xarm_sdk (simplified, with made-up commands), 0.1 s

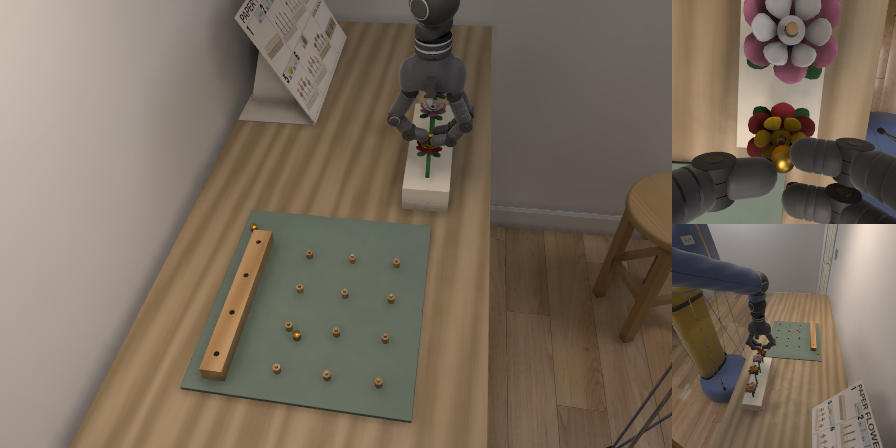R 635 -272 155, -4 -1 -100, -97 -22 4, 5, tips 0 -16 158, 15 13 160, -15 10 159. Base. Camera 427 575 817, 31 -63 -71, -92 -38 -6
arm.set_servo_cartesian([634.5, -272.0, 155.1, 177.9, -0.1, -77.0])
arm.set_gripper_position(26)
arm.move_thumb(0.0, -15.9, 158.3)
arm.move_index(15.2, 12.8, 160.5)
arm.move_middle(-15.2, 9.8, 159.3)
base.move(0.0, 0.0, 0.0)

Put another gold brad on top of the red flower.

arm.set_servo_cartesian([636.4, -275.8, 152.1, 177.6, -0.2, -77.1])
arm.set_gripper_position(10)
arm.move_thumb(0.0, -14.0, 157.3)
arm.move_index(15.2, 10.0, 159.4)
arm.move_middle(-15.2, 10.1, 159.7)
